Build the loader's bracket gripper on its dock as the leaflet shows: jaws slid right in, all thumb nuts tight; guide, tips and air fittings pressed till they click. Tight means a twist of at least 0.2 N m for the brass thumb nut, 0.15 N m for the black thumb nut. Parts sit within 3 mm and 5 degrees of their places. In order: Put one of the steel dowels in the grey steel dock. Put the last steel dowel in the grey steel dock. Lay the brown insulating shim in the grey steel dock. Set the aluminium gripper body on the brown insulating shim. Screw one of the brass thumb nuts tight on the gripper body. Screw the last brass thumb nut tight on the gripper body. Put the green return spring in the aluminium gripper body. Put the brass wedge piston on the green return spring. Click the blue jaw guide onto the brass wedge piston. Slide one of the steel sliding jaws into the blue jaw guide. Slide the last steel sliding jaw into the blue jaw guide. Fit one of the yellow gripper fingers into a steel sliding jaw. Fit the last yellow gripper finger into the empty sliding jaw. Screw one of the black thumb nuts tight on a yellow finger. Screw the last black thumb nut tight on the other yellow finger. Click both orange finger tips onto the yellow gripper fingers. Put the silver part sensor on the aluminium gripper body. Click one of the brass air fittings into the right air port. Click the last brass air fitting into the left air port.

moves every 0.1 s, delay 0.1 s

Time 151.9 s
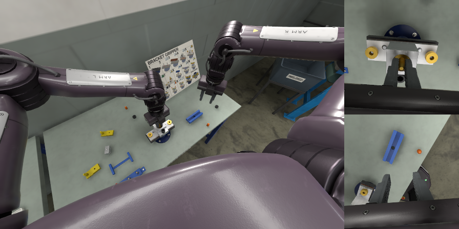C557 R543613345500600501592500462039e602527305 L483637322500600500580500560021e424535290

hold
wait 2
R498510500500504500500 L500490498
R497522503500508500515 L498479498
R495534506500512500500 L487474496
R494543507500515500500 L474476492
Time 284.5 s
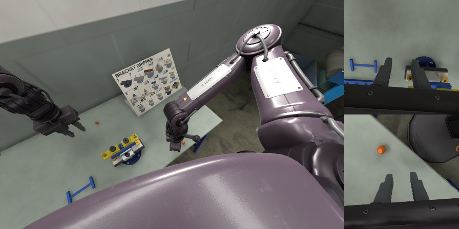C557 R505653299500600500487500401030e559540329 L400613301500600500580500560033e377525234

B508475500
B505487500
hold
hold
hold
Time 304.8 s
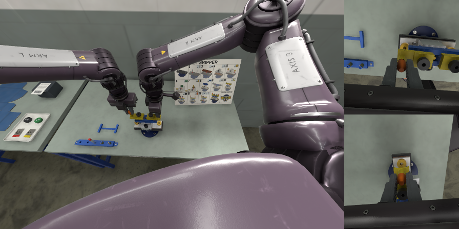C557 R483623331500600501497501400015e550523325 L446623333499600500600501497015e409517278

L501508499
L501509499
L501509499
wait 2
R500504499 L501504499
R500502499 L501501499
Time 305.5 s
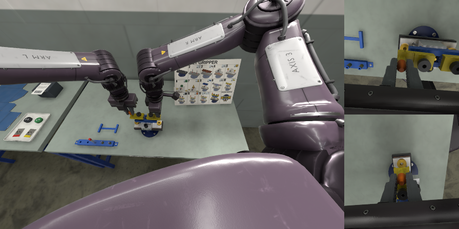C557 R483623331500600501496501400015e550523325 L446624333500600500600500497015e409518278

R500501499 L502500498
hold
L502501498
hold
hold
R501501499500500500510 L502501498500500500510
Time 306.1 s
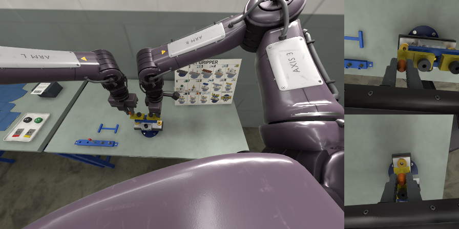C557 R483623330500600500497500400015e551523324 L447624332500600500600500497015e409517277

hold
hold
L501501499
hold
hold
hold
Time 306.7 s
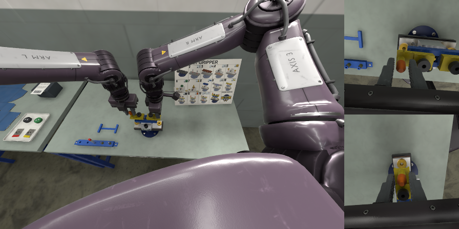C557 R483623330500600500497500400025e551523324 L447624332500600500600500497025e409518277

hold
hold
R500488499e499492497 L501494499
R502477500 L501489499
R514475501 L500484498
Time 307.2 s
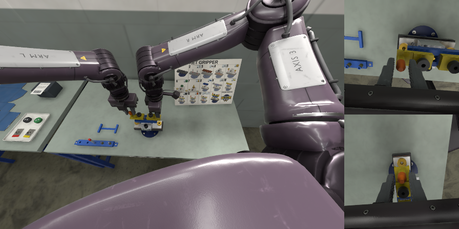C557 R483618330500600500497500400025e552520322 L447622332500600500600500497025e409516276

R528479504 L497482497
R539487507 L486481493
R546495509e539497493 L473484487
R547498510e539499491 L462499483500501499500e468509479
R546498509e539502489 L456515481e462524480
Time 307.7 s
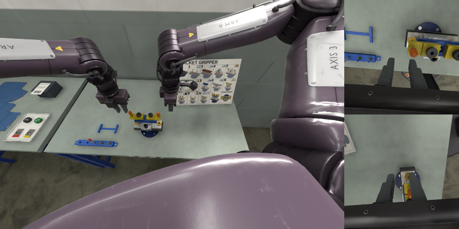C557 R504612335499600500497500400025e572517319 L436615327500600500600500496025e399514268

R546498509e538504487 L453524480500500500500e466528481
R547498509e536505486 L456526481e470528480
R548498509e534506484 L458526481e474526480
R548498509 L458526481e477526479
R544499508 L458526481e481523479
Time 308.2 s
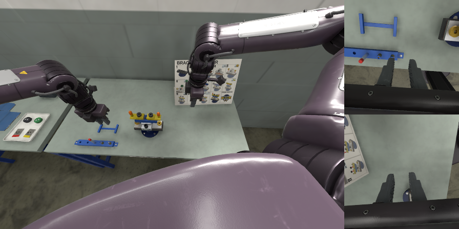C557 R530611341499600500497500400025e594520309 L411629317501600500600499496025e382529255

R539500507 L458526482e484522479
R528502506 L458526483e485522478
R517504504 L460525483e488521480
R508503501 L467522486e492517485
L477517489e496513492
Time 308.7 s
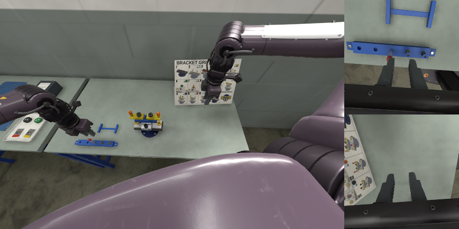C557 R544612344500600500497500400025e603523304 L390643308501600500600499496025e375540243

L489510494
R501500499 L498504498
L502501500
hold
hold
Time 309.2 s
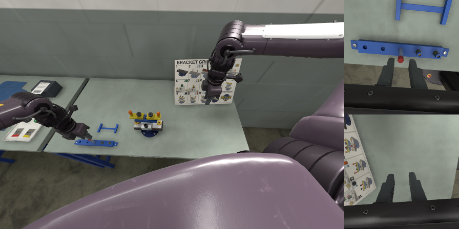C557 R544612344500600500497500400025e603523304 L387646307500600500600500496025e374541242

hold
hold
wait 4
L499506498500501500500
L498513497
L499516498
